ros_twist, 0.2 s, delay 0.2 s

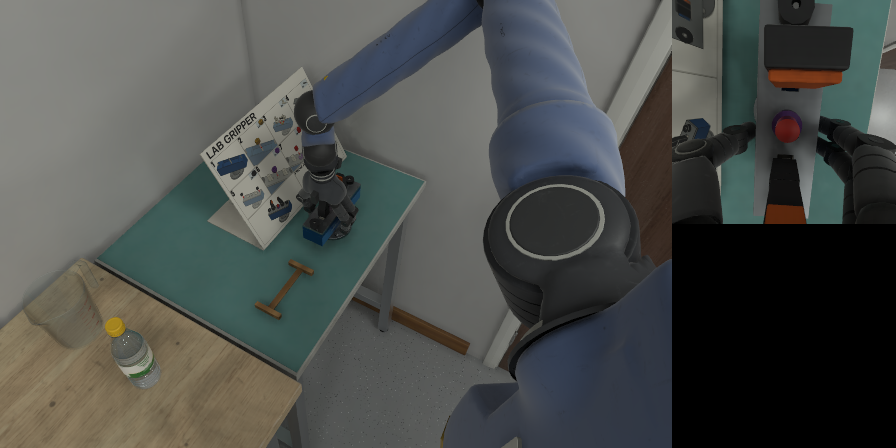R 286 -825 54, -6 -11 -99, -84 54 -1, 70, tips 0 -47 177, 15 45 178, -15 46 178. Base. Camera 314 60 1071, -4 -65 -76, -100 5 0

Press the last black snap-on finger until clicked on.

twist: {linear: {x: 0.006, y: -0.004, z: 0.102}, angular: {x: 0.00, y: 0.00, z: 0.00}}
gripper: {position: 0.070}
thumb: {thumb_x: 0.000, thumb_y: 0.000, thumb_z: 0.000}
index: {index_x: 0.000, index_y: 0.000, index_z: 0.000}
middle: {middle_x: 0.000, middle_y: 0.000, middle_z: 0.000}
cmd_vel: {linear: {x: 0.001, y: 0.000}, angular: {z: 0.00}}
